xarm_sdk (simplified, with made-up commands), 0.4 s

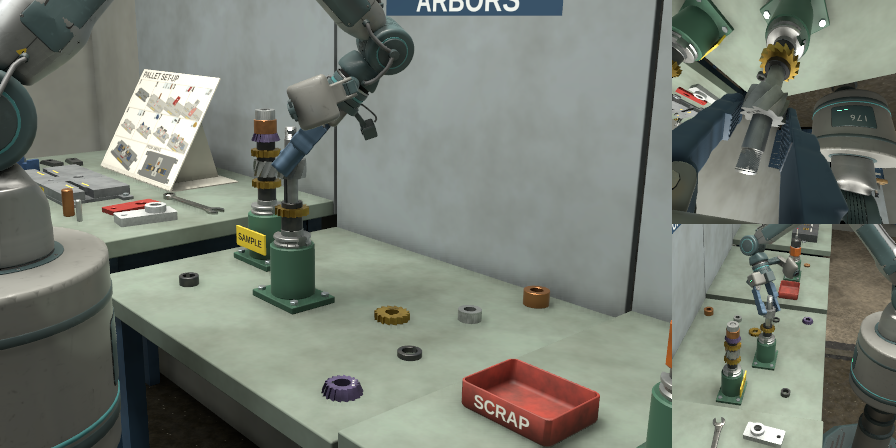R 488 125 239, -54 36 -76, -55 -84 -1, 49. Base. Camera -21 -1020 473, 45 85 -26, 88 -47 0
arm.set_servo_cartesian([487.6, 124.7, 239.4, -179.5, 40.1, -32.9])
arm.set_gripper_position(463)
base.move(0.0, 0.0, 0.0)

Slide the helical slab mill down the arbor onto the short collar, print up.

arm.set_servo_cartesian([486.7, 124.3, 199.2, -179.4, 40.0, -32.8])
arm.set_gripper_position(369)
base.move(0.1, -0.1, 0.0)
